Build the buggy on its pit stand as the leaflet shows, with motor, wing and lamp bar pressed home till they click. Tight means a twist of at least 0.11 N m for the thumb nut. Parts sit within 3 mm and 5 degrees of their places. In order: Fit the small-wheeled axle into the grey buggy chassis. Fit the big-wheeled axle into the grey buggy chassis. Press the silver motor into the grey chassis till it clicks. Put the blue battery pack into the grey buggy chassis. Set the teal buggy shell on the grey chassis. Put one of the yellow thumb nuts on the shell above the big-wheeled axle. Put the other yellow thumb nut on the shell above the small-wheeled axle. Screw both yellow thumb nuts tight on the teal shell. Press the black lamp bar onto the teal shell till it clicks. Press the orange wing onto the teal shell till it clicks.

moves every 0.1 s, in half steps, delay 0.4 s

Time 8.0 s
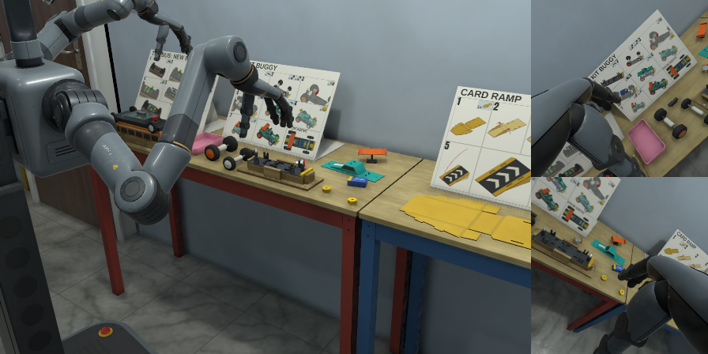C524 R496602557500600500575500567096t517487622i529606624m506607625r482607621e436615489 L428579665500600499426499433096t517513622i529394623m506393625r482393621e336560695

hold
R500496500 L500496500
R500484500e500484500 L500484500e500484500
R500468500e498468500 L500468500e500466500
R498456500e500456500 L498456500e500456500
R498448500e504452501 L498448500e502454498
R500448500e504454501 L500448500e502454498
R500454500e502456500 L500454500e500456500
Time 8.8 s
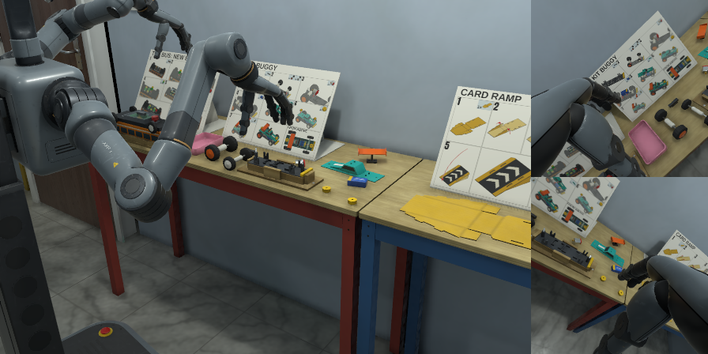C524 R496598557500600500575500567096t517487622i529606624m506607625r482607621e436611489 L428575665499600499426499433096t517513622i529394623m506393625r482393621e336556695

R500458500e500458500 L500458500e500458500
R500460500e500458500 L500460500e500460500
R500460500e500460500 L500462500e500460500
R500460500e500460500 L500462500e500460500
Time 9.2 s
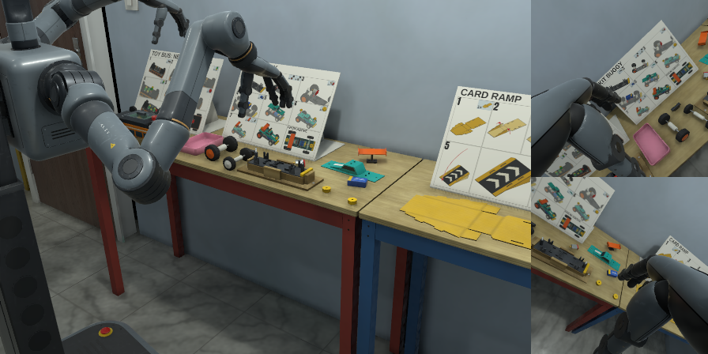C524 R496588557500600501575500567096t517487622i529606624m506607625r482607621e437601489 L428564665499600499426499433096t517513622i529394623m506393625r482393621e336546694

R500468500e496464499 L500466500e498464502
R500482500e492476499 L500480500e498474502
hold
hold
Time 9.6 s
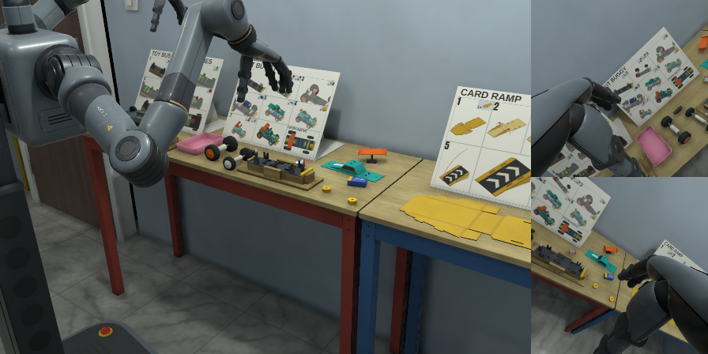C524 R496579557500600500575500567096t517487622i529606624m506607625r482607621e437592489 L428555665499600499426499433096t517513622i529394623m506393625r482393621e336537694

L500500500
hold
hold
B500500498
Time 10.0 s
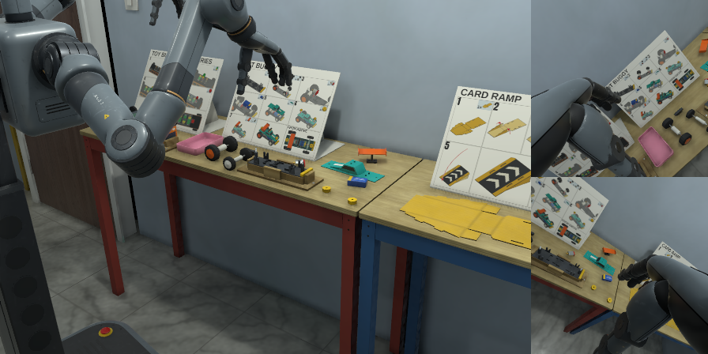C524 R496577557500600500575500567096t517487622i529606624m506607625r482607621e436589489 L428553665499600499426499433096t517513622i529394623m506393625r482393621e336534695

B500500491
B500500480
R500500498 B500500469
B500500460
R499500496 B500500452
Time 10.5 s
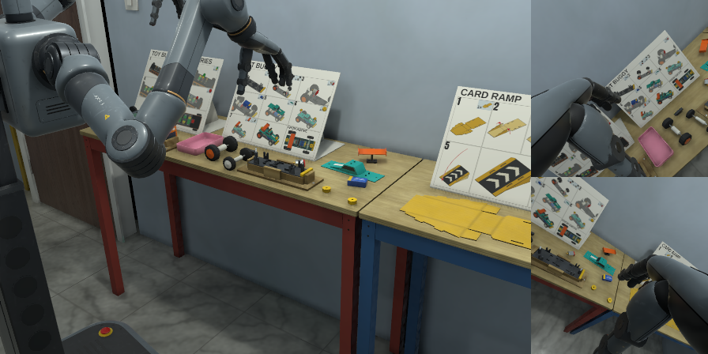C524 R496576557500600500575500566096t517487622i529606623m506607625r482607621e435589488 L428553665500600499426499433096t517513622i529394623m506393625r482393621e337534695

R499500496 L500500498 B500500444
L500500498 B500500437
B500500431
L500498498 B500500427
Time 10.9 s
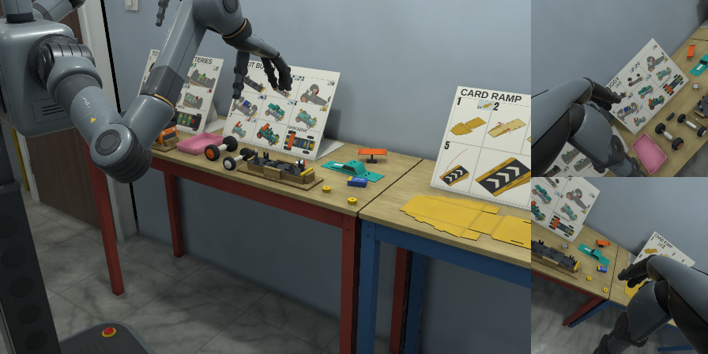C524 R494576542500600500581500559096t517487622i529606623m506607625r482607621e425589478 L437553656499600499419499441096t517513622i529394623m506393625r482393621e351534695

B500500423
B500500421
B500500419
R498498500 B500500420
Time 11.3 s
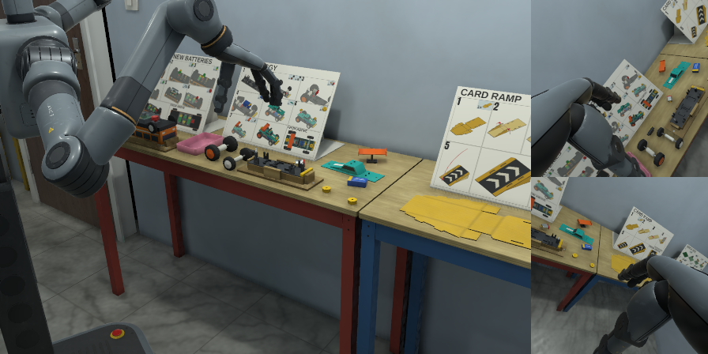C524 R485576513500600500591500542096t517487622i529606623m506607625r482607621e404589464 L452553636499600499409499458096t517513622i529394623m506393625r482393621e377534691

B500500422
B500500425
B500500429
B500500434
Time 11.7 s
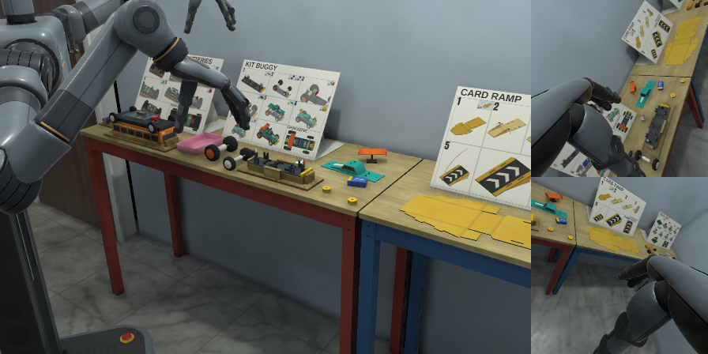C524 R467576480500600500598500519096t517487622i529606623m506607625r482607621e377589452 L465553608499600500402499481096t517513622i529394623m506393625r482393621e405534679

B500500441
B500500449
R502500502 B500500458
B500500467
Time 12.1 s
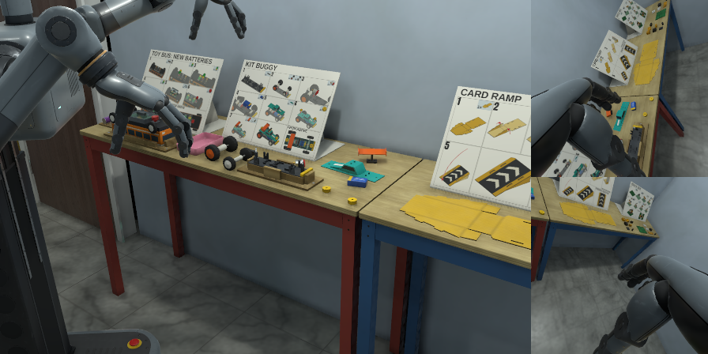C524 R444576455500600501600500496096t517487622i529606623m506607625r482607621e351589448 L470553580499600500400499503096t517513622i529394623m506393625r482393621e427534664

L501500504 B500500476
R502498502 B500500486
L499500504 B501500495
R502500502 B507500500
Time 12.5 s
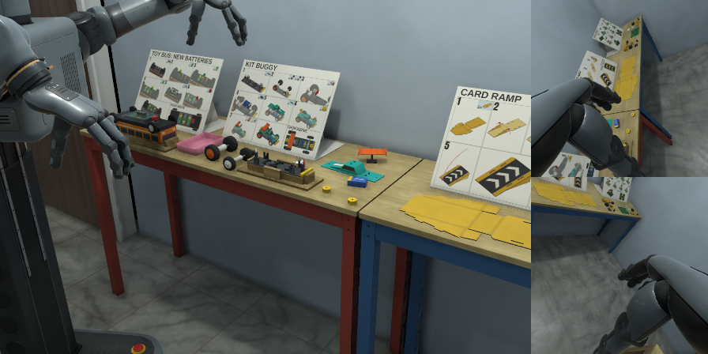C524 R426576442500600501598500481096t517487622i529606623m506607625r482607621e334589448 L470552561499600500402499518096t517513622i529394623m506393625r482393621e439534652

B516500501
B527500501
B536500500
B545500500
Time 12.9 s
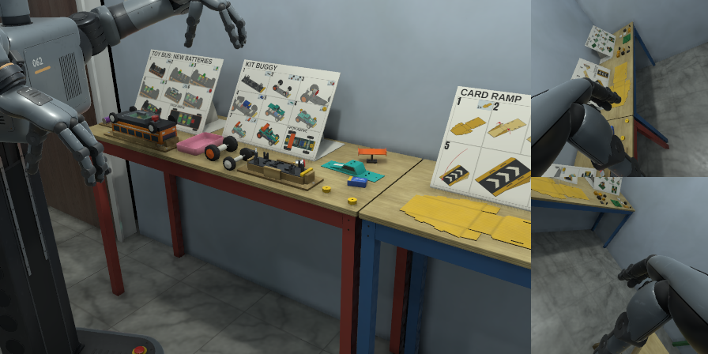C524 R421576439500600500598500478096t517487622i529606623m506607625r482607621e332589448 L470552557499600500402499522096t517513622i529394623m506393625r482393621e442534649

B552500499
B558500499
B563500499
B566500499
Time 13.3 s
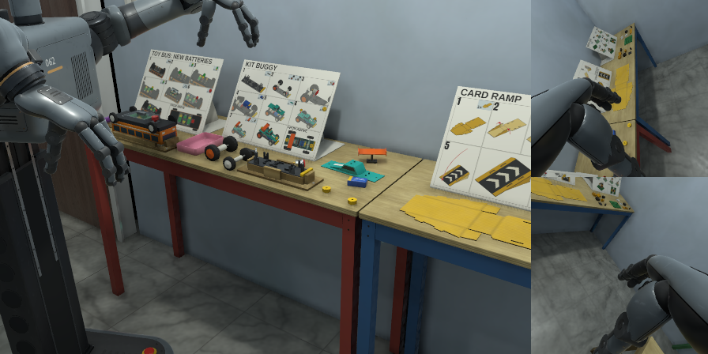C524 R434576436501600500598500478096t517487622i529606623m506607625r482607621e347589445 L482552555499600500402499522096t517513622i529394623m506393625r482393621e457534646

B567500499
R502500500 B566500499
B564500500
B561500500
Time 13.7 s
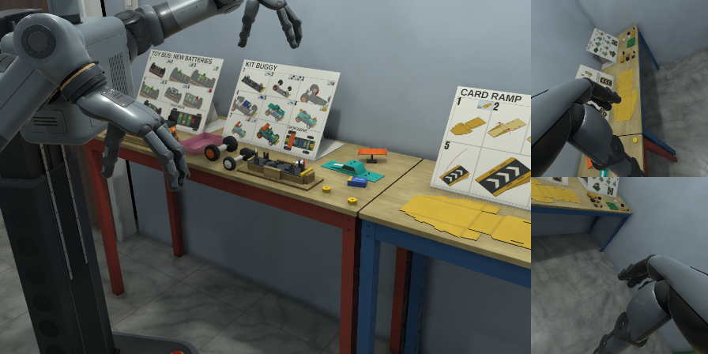C524 R460576431500600500597500478096t517487622i529606623m506607625r482607621e373589439 L508552549499600500402499522096t517513622i529394623m506393625r482393621e483534640

B556500499
B549500499
B541500499
B532500500
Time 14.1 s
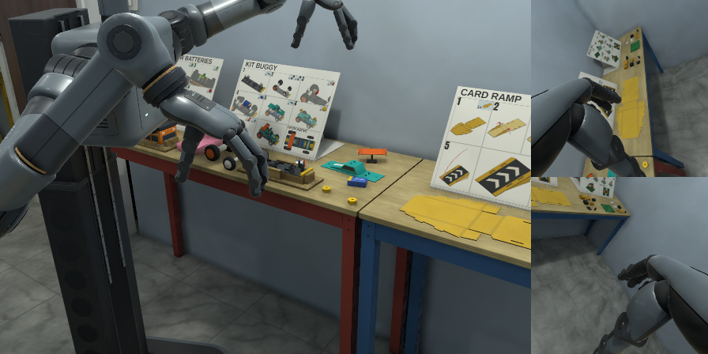C524 R488576424500600500597500478096t517487622i529606623m506607625r482607621e401589433 L537553542499600500402499522096t517513622i529394623m506393625r482393621e511534634

B523500500
B513500500
B504500502
B500500507
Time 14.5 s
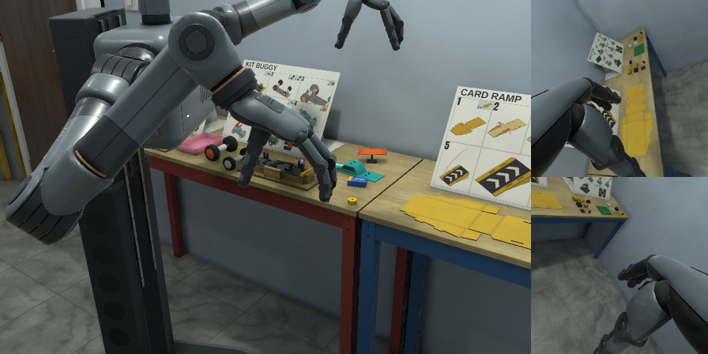C524 R509577419500600500597500477096t517487622i529606623m506607625r482607621e419589429 L558553537499600500402499522096t517513622i529394623m506393625r482393621e529534629

B499500516
B499500526
R506500503 L506502503 B500500536
B500500543
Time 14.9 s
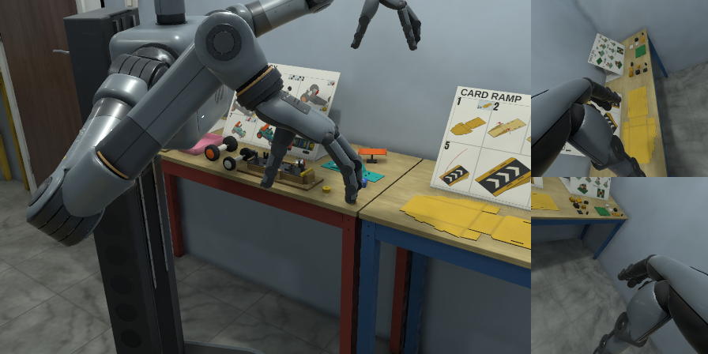C524 R513576419500600500597500478096t517487622i529606623m506607625r482607621e423589428 L562553537499600500402499522096t517513622i529394623m506393625r482393621e532534629

B500500550
L497498504 B500500556
R498500502 B500500562
R500500502 B500500568
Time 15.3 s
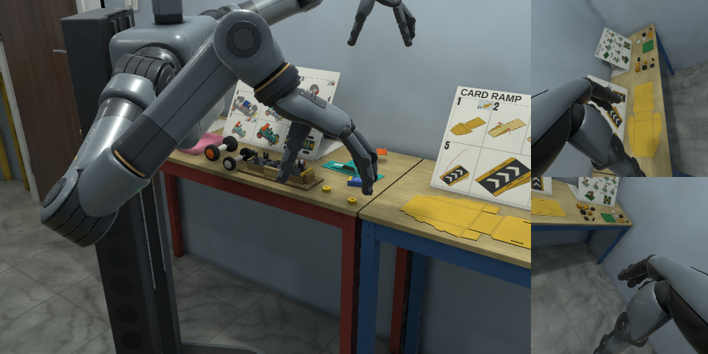C524 R524576426500600500599500486096t517487622i529606623m506607625r482607621e435589428 L562553547499600500401499514096t517513622i529394623m506393625r482393621e524534639

R502500502 B500500572
B500500576
B500500579
L498500502 B500500582
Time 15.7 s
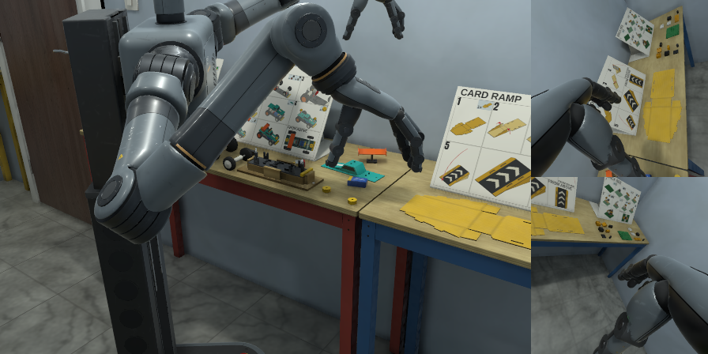C524 R544576443500600500600500504096t517487622i529606623m506607625r482607621e458589430 L560552570499600500400499496096t517513622i529394623m506393625r482393621e506534654

B500500582
B500500582
B500500581
B500500579
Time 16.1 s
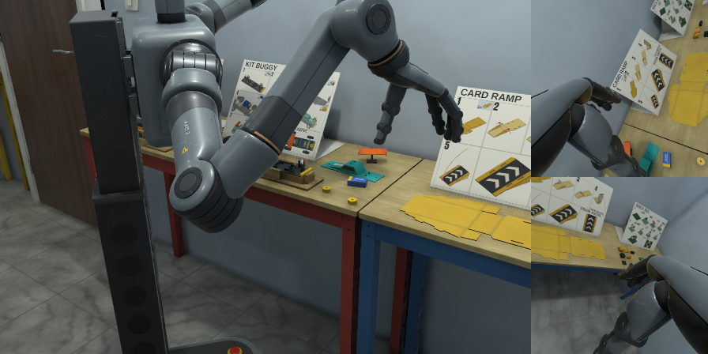C524 R566576472500600500596500527096t517487622i529606623m506607625r482607621e486589438 L553553598499600500404499473096t517513622i529394623m506393625r482393621e479534667

B500500575
B500500571
B500500566
B500500560
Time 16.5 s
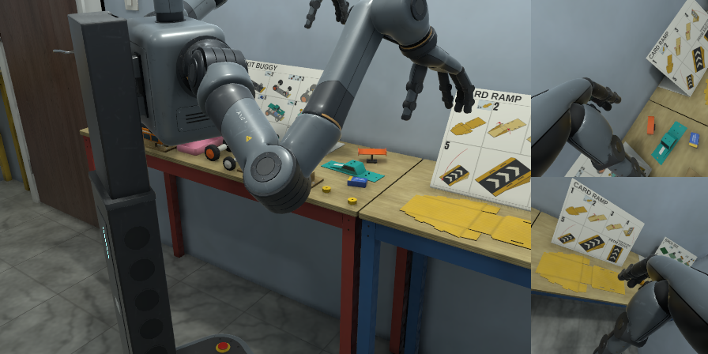C524 R582576506500600500587500550096t517487622i529606623m506607625r482607621e511589454 L537553626499600499413499450096t517513622i529394623m506393625r482393621e449534674

L500500498 B500500553
B500500546
R500500498 B500500539
B500500531
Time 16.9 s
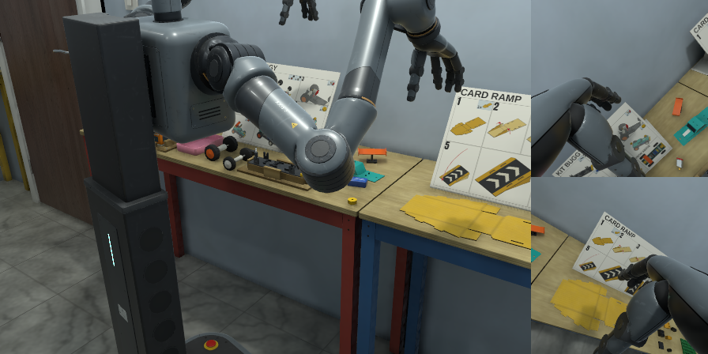C524 R587576538500600500574500567096t517487622i529606623m506607625r482607621e529589471 L518553646500600499426499433096t517513622i529394623m506393625r482393621e423534674

R500500498 L502498498 B500500522
R501500496 B500500512
L503500496 B500500504
hold
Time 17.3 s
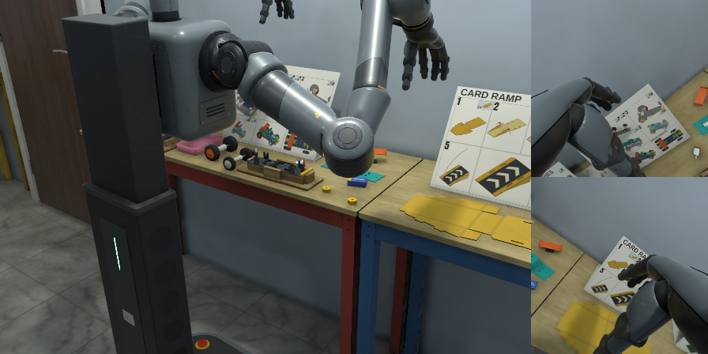C524 R588576559500600500565500576096t517487622i529606623m506607625r482607621e539589483 L505553656500600499436499423096t517513622i529394623m506393625r482393621e408534672

R500500498
hold
hold
hold
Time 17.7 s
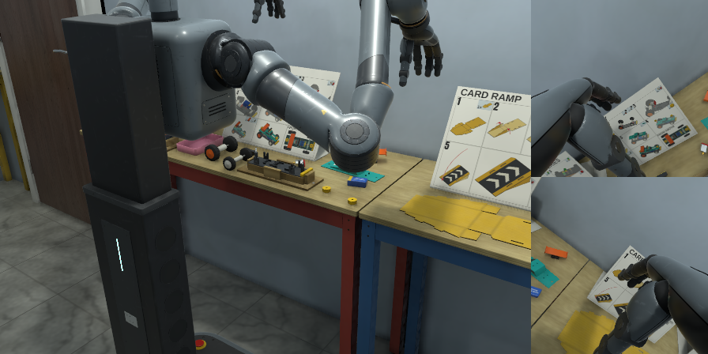C524 R587576563500600500562500578096t517487622i529606623m506607625r482607621e540589486 L502553658500600499438499421096t517513622i529394623m506393625r482393621e406534671

Lt500501499i500498499
Lt500508497i501491496m500495498r500498499
Lt500515492i502484491m500490494r499492495
Lt500519489i502479486m500482488r498483489
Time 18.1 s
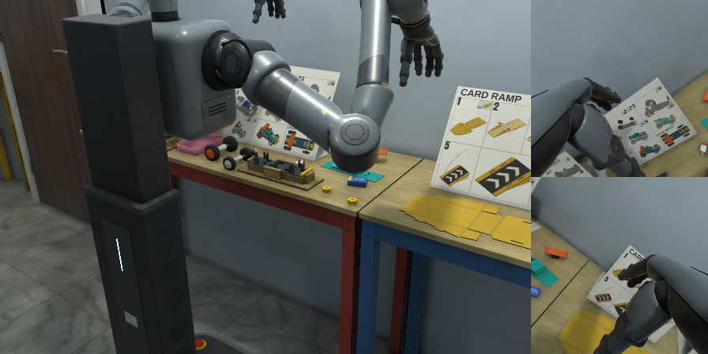C524 R587576563500600500562500578096t517487622i529606623m506607625r482607621e540589485 L502553658500600499438499421096t517513622i529394623m506393625r482393621e406534671

Lt500516488i502484487m500482486r498482487
Li501491491r499489491
Li501496494m500493494r499493494
Lm500497498r499495496
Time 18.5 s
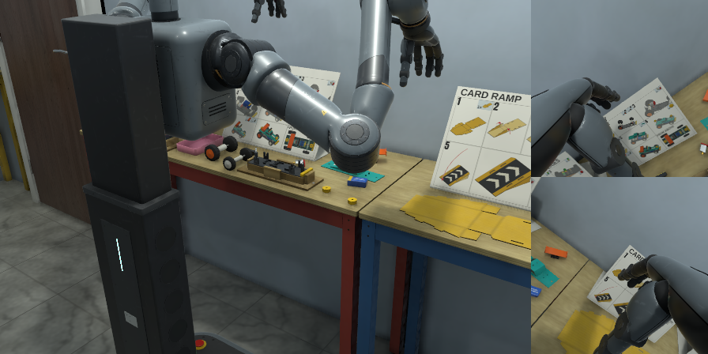C524 R588576563500600500562500578096t517487622i529606623m506607625r482607621e540589485 L502553657500600499438499421096t517525617i530384619m506386620r481388618e406534671

Lt500501499i500499499
Lt500500499m500501500r500501500
L498510502t500496503i499505505m500505505r501505505
L495526503r501505504
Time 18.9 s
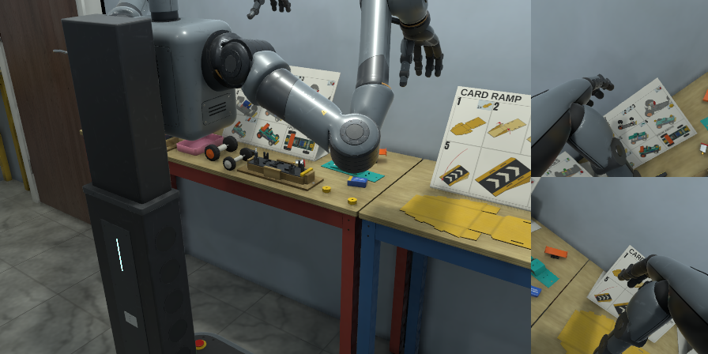C524 R588576563500600500562500578096t517487622i529606623m506607625r482607621e540589485 L502553657500600499438499421096t517536607i532371607m506369608r480372606e406534671

L493546507t500498501i500503502m500502502r500504503
L492566513500498500500t500494504i500504502m500502500
L491588519t500498501i500501501m500502501
L490610523500498500500t500495504i500503502m500503502
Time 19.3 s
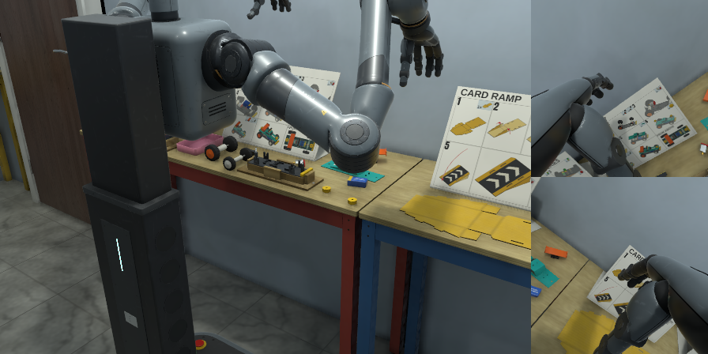C524 R588576563500600500562500578096t517487622i529606623m506607625r482607621e540589485 L502554658500600499438499421096t517535608i531373609m506372610r480373607e405535672

L486620524t499488507i500507504m500506503e465544503
L483622520500498498500t500501499i500499500m500499500
L476622510500496498500m500498499
L469620501
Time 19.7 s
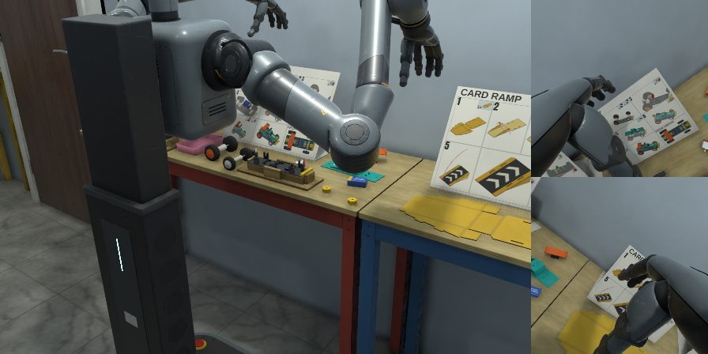C524 R588576563500600500562500578096t517487622i529606623m506607625r482607621e540589485 L500571661499600499439499421096t517530611i531376611m506375612r480375609e400543673

L463618492502498500500i500499499
L456616485e467546491
L451612478500498500500e463542488
L448610472500496500500e466546487
